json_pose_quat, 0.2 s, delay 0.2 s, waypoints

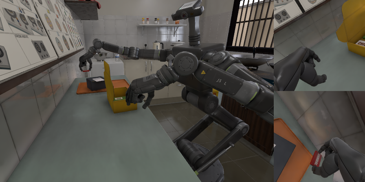R 696 -455 953, 4 -24 -97, 99 14 1, 29, tips 15 16 124, 15 75 125, 6 44 65, -10 40 58, -21 40 53. L 516 300 945, 16 -27 -95, -93 28 -24, 28, tips 14 -17 124, 15 -77 125, 7 -44 74, -10 -41 66, -21 -39 60. Base. Camera 669 782 1169, -29 -90 -33, -95 31 -1
{"right": {"position": [0.696, -0.455, 0.953], "rotation": [0.096, 0.653, 0.747, -0.079], "gripper": 0.029, "thumb": [0.015, 0.016, 0.124], "index": [0.015, 0.075, 0.125], "middle": [0.006, 0.044, 0.065], "ring": [-0.010, 0.040, 0.058], "little": [-0.021, 0.040, 0.053]}, "left": {"position": [0.516, 0.300, 0.945], "rotation": [0.015, 0.579, -0.799, 0.160], "gripper": 0.028, "thumb": [0.014, -0.017, 0.124], "index": [0.015, -0.077, 0.125], "middle": [0.007, -0.044, 0.074], "ring": [-0.010, -0.041, 0.066], "little": [-0.021, -0.039, 0.060]}, "base": [0.000, 0.000, 0.000]}

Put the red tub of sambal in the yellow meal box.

{"right": {"position": [0.639, -0.374, 0.953], "rotation": [0.105, 0.525, 0.842, -0.064], "gripper": 0.015, "thumb": [0.016, 0.028, 0.122], "index": [0.016, 0.064, 0.123], "middle": [0.006, 0.045, 0.063], "ring": [-0.010, 0.041, 0.058], "little": [-0.021, 0.041, 0.052]}, "left": {"rotation": [0.015, 0.576, -0.801, 0.160], "thumb": [0.015, -0.016, 0.124], "index": [0.015, -0.076, 0.125], "middle": [0.007, -0.044, 0.072], "little": [-0.021, -0.039, 0.059]}}
